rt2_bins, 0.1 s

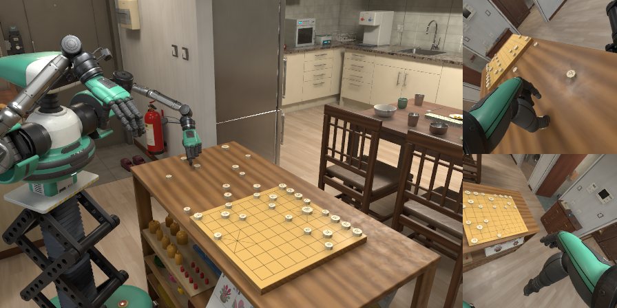R 465 -171 428, 0 0 -100, 100 0 0, 96, tips 15 -12 123, 21 106 124, 4 106 125, -13 107 122, -28 104 102. L 319 439 51, 1 0 -100, -60 80 0, 27, tips 15 -18 124, 15 -76 125, 6 -43 74, -10 -40 65, -21 -39 60. Base. Camera 1076 -924 751, -35 85 -40, 93 37 -2

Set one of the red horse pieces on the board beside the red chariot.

0 128 128 128 128 128 128 0 128 128 128 128 128 128 128 128 128 128 128 128 128 128 128 114 143 127 128 128 106 184 128 128 128 128 128 128 128 128 128 128 128 128 128 128 128 128 128 128
